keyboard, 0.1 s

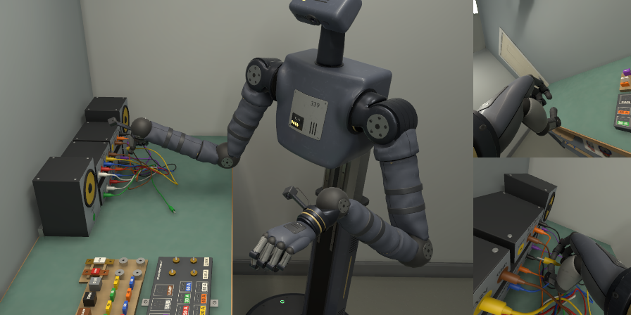R -381 816 1525, -33 93 18, 4 -17 98, 2, tips 18 33 107, 19 55 108, 6 45 63, -10 43 55, -22 42 51. L 66 665 710, -44 82 -37, 63 57 53, 9, tips 18 -30 106, 18 -65 108, 7 -43 74, -10 -40 66, -21 -39 59. Base. Camera 929, 1 48 88, 100 -2 0

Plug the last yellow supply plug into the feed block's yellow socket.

R> x2
